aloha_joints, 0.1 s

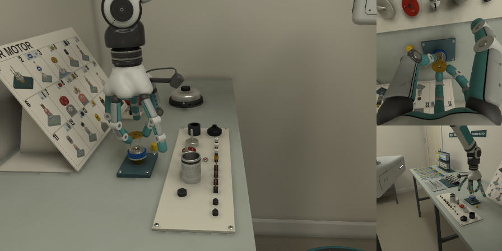R joints -38 60 80 1 40 -14, 548 379 931, 0 0 -100, 63 77 0, 29, tips 0 -22 146, 89 -29 145, 13 18 146, -13 18 146, -95 -31 143. Torso joints 861. Camera 161 889 1212, 42 -82 -39, -90 -44 -3
[-0.657, 1.051, 1.395, 0.011, 0.695, -0.237, 0.18, 0.000, -0.022, 0.146, 0.089, -0.029, 0.145, 0.013, 0.018, 0.146, -0.013, 0.018, 0.146, -0.095, -0.031, 0.143, 0.861]

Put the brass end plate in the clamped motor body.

[-0.656, 1.058, 1.392, 0.011, 0.691, -0.237, 0.09, 0.000, -0.017, 0.144, 0.089, -0.028, 0.145, 0.011, 0.014, 0.144, -0.011, 0.015, 0.144, -0.100, -0.032, 0.140, 0.861]
